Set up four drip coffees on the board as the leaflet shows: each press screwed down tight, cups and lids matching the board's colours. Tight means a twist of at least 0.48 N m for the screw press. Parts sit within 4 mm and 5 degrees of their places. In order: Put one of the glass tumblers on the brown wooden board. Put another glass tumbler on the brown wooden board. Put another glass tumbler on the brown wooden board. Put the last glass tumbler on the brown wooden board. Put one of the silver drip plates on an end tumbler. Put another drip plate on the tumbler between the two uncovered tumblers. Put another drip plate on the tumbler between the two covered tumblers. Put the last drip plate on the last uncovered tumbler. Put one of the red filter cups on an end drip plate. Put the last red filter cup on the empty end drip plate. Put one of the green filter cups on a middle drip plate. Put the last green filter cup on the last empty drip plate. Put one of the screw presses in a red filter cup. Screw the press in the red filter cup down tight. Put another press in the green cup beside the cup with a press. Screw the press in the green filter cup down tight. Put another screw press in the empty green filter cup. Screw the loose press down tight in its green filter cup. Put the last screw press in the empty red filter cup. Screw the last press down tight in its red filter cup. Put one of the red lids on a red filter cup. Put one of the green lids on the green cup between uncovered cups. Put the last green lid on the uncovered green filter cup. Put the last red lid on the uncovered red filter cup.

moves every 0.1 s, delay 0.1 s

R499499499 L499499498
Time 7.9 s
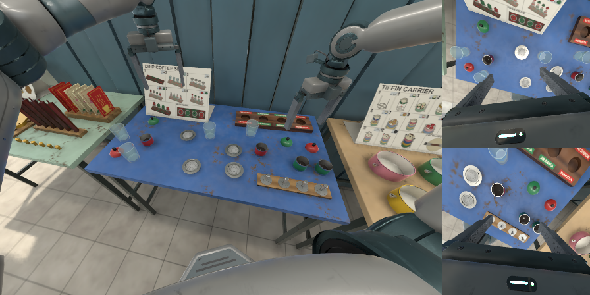C549 R579592358500600500597500523128e634495300 L445572392500600500597500523128e409517316 E487549

hold
R500498499
R502498498501501500500
R504497498501502500500
R506497498
R509496498501503500500
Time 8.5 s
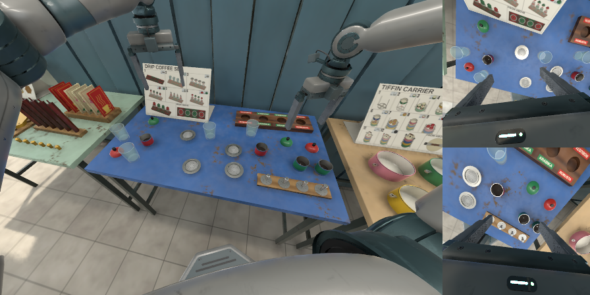C549 R580592358500600500598500522128e635495299 L445572392500600500597500523128e409517316 E487549

R510495498501504501500
R512495497501505501500e507502491
R514495497501505501500e507502490
R516495497502506501500e508502488
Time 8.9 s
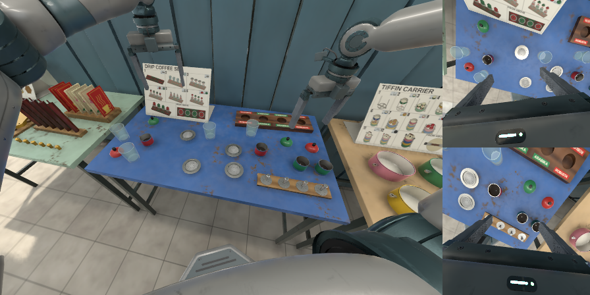C549 R584591358499600501598501518128e637496296 L445572392500600500597500523128e409517316 E487549

R516495496502506501500e510505487
R517495496502507502500e512506486
R518495495502507502500
R519496495502508502500
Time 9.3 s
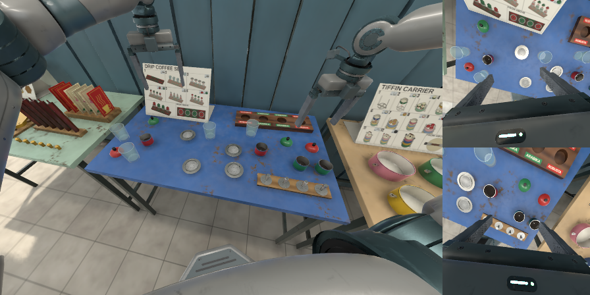C549 R589590357497600504599503510128e641498291 L445571392500600500597500523128e409517316 E487549

R519497494501508502500
R519498493501508503500
R519499493501508503500e515514482
R518501492501508504500e515516482
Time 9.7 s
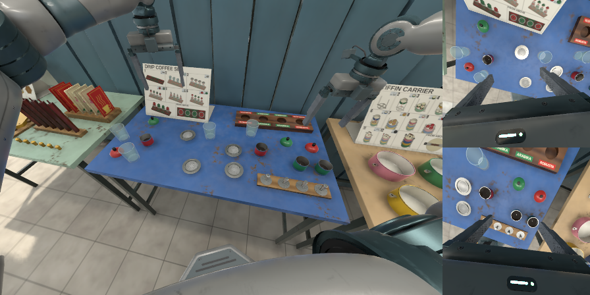C549 R596589356494600506600506501128e647502284 L445572392500600500597500523128e409517316 E487549

R517502492501508504500
R515503492501508505500
R513505492501508505500
R511507492501508506500e515526486
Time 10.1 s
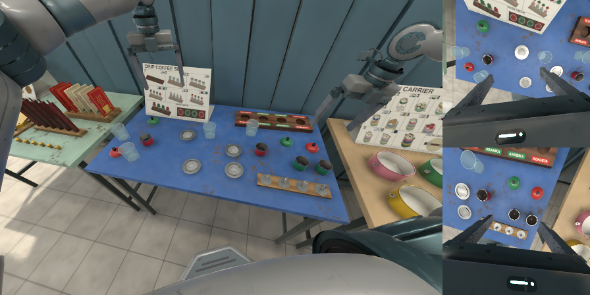C549 R602590354488599508599513491128e654510276 L445571392500600500597500523128e409517316 E487549

R508508493500508506500e515529488
R505509494500507506500e514532491
R502510495500506506500e512533494
R499511496500505506500e512535495
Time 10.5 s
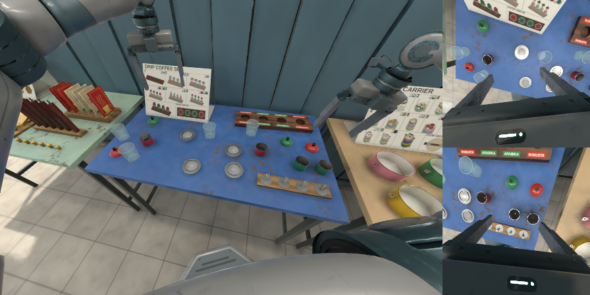C549 R604593352482598510597519483128e657517272 L445572392500600500597500523128e408517316 E487549

R496512496499505507500e510536499
R492513497499504507500e509537501
R489513499499503507500e507538505
R485512501499502507500e506540508
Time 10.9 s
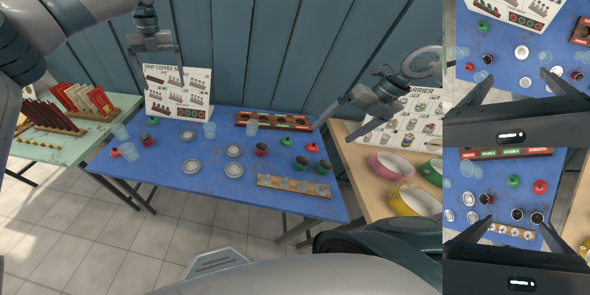C549 R603597352475596510594527478128e661527270 L445571392500600500597500523128e408517316 E487549

R482511503499502506500e504540512
R479510504499501506500e502538515
R476509505499500506500e500536518
R474508506499499506500e498533520
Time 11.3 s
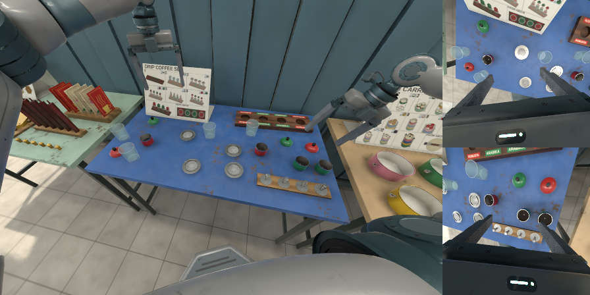C549 R597602353467594509591534476128e663539272 L445572392500600500597500523128e408517316 E487549

R472506507499498505500
R470505507500497504500
R469502508500497503500e492525528
R469501510501496502500e490521530 Le503500502
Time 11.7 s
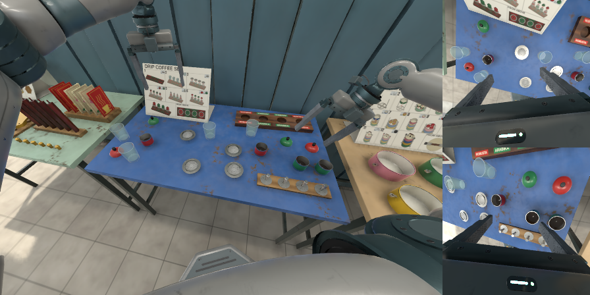C549 R588604355462592508589539478128e662549279 L445571392500600500597500523128e409517316 E487549

R471499513501496501500e489517533
R472498515502495499500e487515534
R472496516502494498500e485509537
R472496512502494497500e485505534
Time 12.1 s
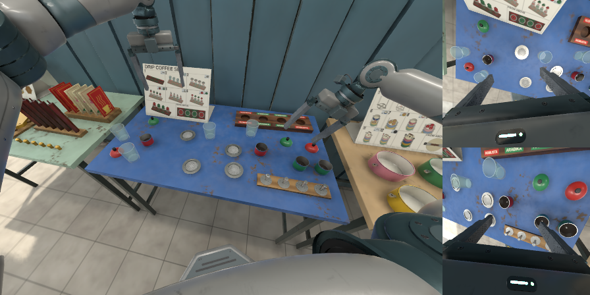C549 R578604361461592507590539483128e657556291 L445572392500600500597500523128e408517316 E487549

R472496506500492497500e485499533
R472496499500491497500e485499529
R473496496499490496500e485496529
R475495494500490495500e485493527
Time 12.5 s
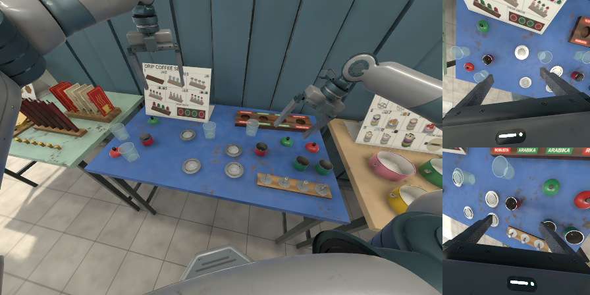C549 R570603362464593504593537491128e653556299 L445571392500600500597500523128e409517316 E487549

R477495494500490494500e485490527
R480493494500491494500e484487525 Le504503502
R482493494500491494500e484485524 Le504504502
R485492495500492493500e484483522
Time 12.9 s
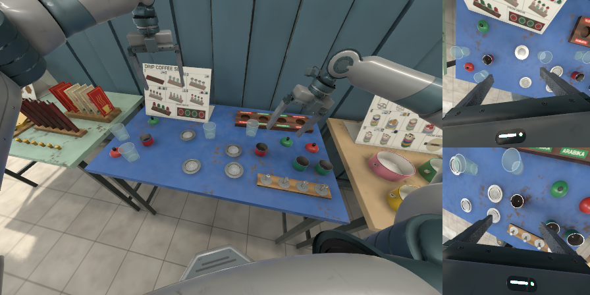C549 R563602360470595499595530501128e649553307 L445572392500600500597500523128e409517316 E487549

R487492495500492493500e484482521
R490492495501493493500e485480518
R491491496501493493500e487482516
R493491496501494493500e486480515
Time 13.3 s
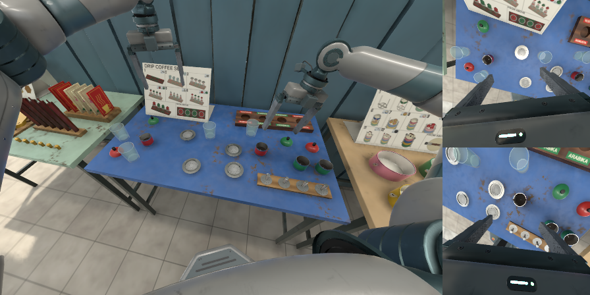C549 R559599359478597497597523510128e644546313 L445571392500600500597500523128e409517316 E487549

R495492496501494492500e487482514
R497492497501495492500e488482512
R498491497501496493500e489482510
R499491497501496493500e488482510
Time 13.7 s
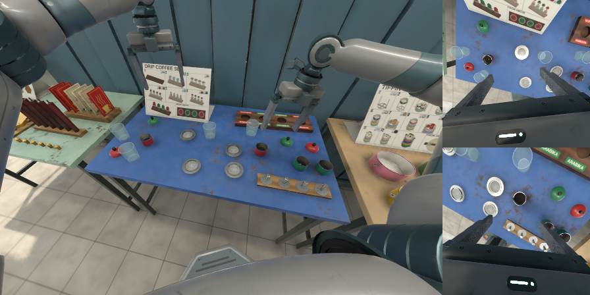C549 R557597358486599498598514517128e640540317 L445571392500600500597500523128e409517316 E487549

R500491497501497494500e490481507
R500492497501497494500e492484506
R500493498501498495500e492485505
R501493498501498495500e493489505
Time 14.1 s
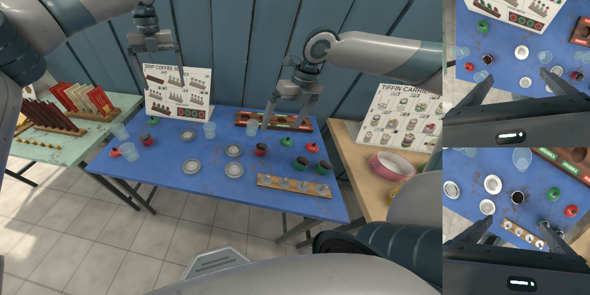C549 R557595358494600498598506521128e637533320 L445572392500600500597500523128e409517316 E487549

R501494498501498496500e493489504
R501494498501498496500e494490504
R501495498501499497500e496491502
hold
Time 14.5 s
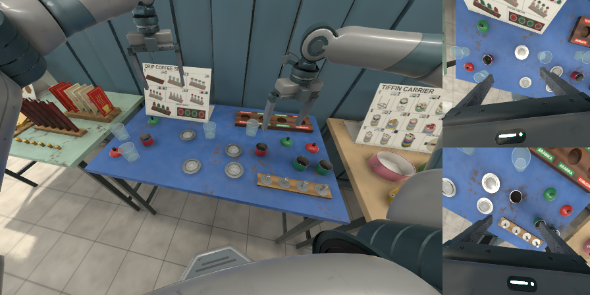C549 R558593358498600499597502523128e635530320 L445572392500600500597500523128e409517316 E487549

R500497499501500498500
hold
hold
hold
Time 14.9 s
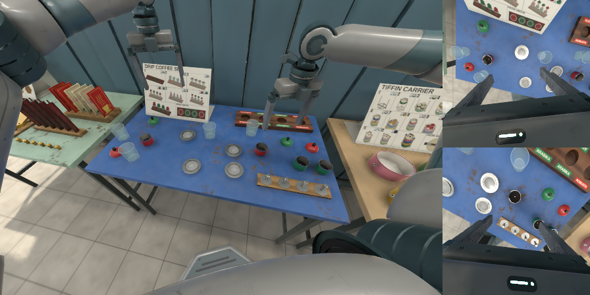C549 R558593358500600500597500523128e635528320 L445572392500600500597500523128e409517316 E487549

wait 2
R499498498
R499498497
hold
R499498498
hold
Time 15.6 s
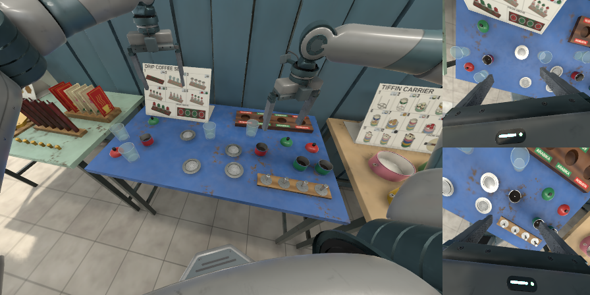C549 R558592357500600500597500523128e635528320 L445572392500600500597500523128e409517316 E487549

hold
B502499498
B510496491
B521492480
B532487470
